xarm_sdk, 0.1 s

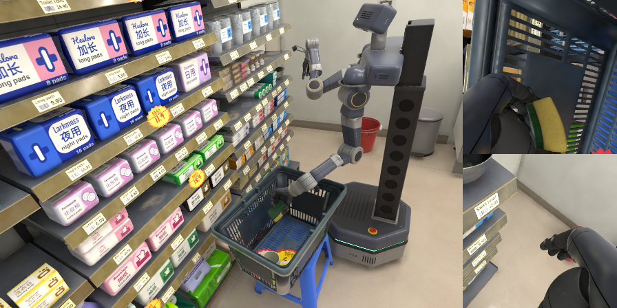R 478 -344 942, 18 15 -97, 19 -98 -11, 96, tips 15 -12 123, 21 106 124, 4 106 125, -13 107 122, -28 104 102. L 336 477 535, 27 43 -86, -79 60 6, 39, tips 16 -12 125, 22 -68 127, 3 -66 126, -12 -58 122, -28 -60 109. Camera -108 1431 1508, 50 -70 -51, -85 -51 -14
right.set_servo_cartesian([477.5, -344.3, 941.8, -173.4, -11.4, 9.6])
right.set_gripper_position(850)
right.move_thumb(15.0, -12.0, 123.1)
right.move_index(21.1, 105.6, 124.2)
right.move_middle(3.9, 106.3, 125.3)
right.move_ring(-12.5, 106.7, 121.6)
right.move_little(-28.1, 104.4, 102.2)
left.set_servo_cartesian([336.4, 477.3, 535.5, 176.3, 30.0, -129.1])
left.set_gripper_position(349)
left.move_thumb(15.6, -12.4, 125.0)
left.move_index(21.6, -67.7, 126.6)
left.move_middle(3.3, -66.1, 126.5)
left.move_ring(-12.0, -57.5, 121.8)
left.move_little(-27.9, -59.6, 109.1)

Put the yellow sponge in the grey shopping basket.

right.set_servo_cartesian([477.5, -344.5, 941.7, -173.4, -11.4, 9.6])
left.set_servo_cartesian([333.4, 487.1, 488.7, 173.2, 29.5, -130.2])
left.set_gripper_position(214)
left.move_thumb(15.5, -21.5, 124.6)
left.move_index(21.4, -63.0, 125.7)
left.move_middle(3.6, -61.5, 125.0)
